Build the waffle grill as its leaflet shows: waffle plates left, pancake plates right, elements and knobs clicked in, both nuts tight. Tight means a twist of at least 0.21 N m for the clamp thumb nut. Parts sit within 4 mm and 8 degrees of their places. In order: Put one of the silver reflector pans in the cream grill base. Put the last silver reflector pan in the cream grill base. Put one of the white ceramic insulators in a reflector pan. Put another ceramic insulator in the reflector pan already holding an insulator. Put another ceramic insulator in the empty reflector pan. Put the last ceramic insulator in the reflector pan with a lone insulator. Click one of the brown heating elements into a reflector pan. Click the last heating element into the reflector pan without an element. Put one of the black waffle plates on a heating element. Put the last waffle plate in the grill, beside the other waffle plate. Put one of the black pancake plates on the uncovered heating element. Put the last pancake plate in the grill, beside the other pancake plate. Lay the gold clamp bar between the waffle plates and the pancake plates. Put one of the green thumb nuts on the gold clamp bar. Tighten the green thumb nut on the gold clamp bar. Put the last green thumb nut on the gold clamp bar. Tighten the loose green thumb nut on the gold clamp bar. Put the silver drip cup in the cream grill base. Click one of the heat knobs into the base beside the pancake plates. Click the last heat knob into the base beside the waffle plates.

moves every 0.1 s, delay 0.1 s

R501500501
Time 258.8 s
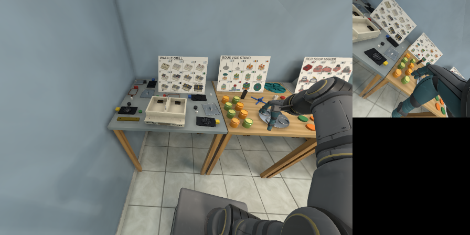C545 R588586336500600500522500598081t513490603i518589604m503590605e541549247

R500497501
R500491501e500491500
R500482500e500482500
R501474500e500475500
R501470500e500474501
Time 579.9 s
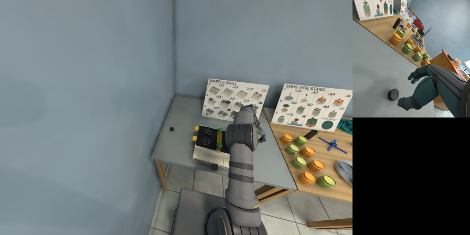C545 R619655359501600500585499447047t513509604i520569606m505569606e552581311

hold
hold
hold
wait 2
R500499500
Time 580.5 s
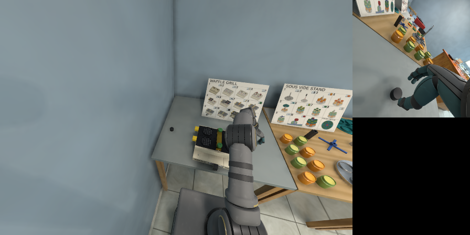C545 R620658359500600500585500448047t513509604i520569606m505569606e552583312

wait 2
R500510500
R500520499
R500526499
R500523500
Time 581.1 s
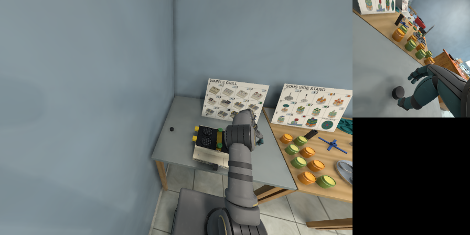C545 R619662359500600500585500448047t513509604i520569606m505569606e552584312

R500518500
R500514500
hold
hold
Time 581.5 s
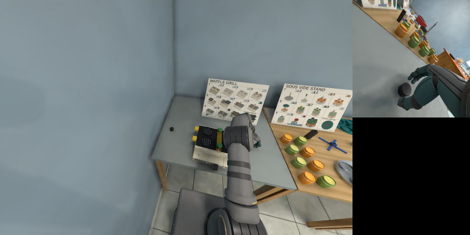C545 R619669359500600500585500448047t513509604i520569606m505569606e553588314

R500500500
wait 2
Rt500507500i500495500m500495500
hold
Ri500495500m500494500
Rt500504500i500494500m500494500
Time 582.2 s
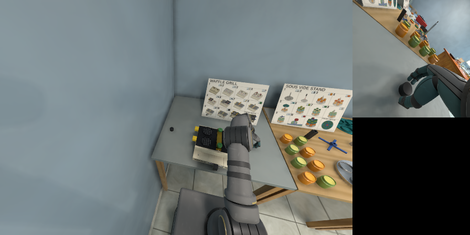C545 R619669359500600500585500448041t513513604i520566606m505566606e553588314

Rt500504500i500494500m500494500
Rt500504500i500494500m500494500
Rt500504500i500494500m500494500
Rt500501500i500494500m500494500
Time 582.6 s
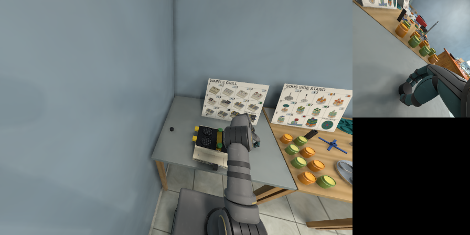C545 R619669359500600500585500448027t513518605i520559606m505558606e553588314

Rt500505499i500497499m500498499
Rt501515496i499494498m500495497
Rt502525492i498491496m499491495
Rt502525492i498489496m499489495
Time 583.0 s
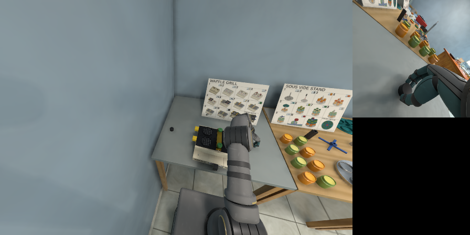C545 R619669359500600500585500448024t513519604i520556606m506556605e553588314

Ri498487496m499488495
hold
R500494500
R500484500
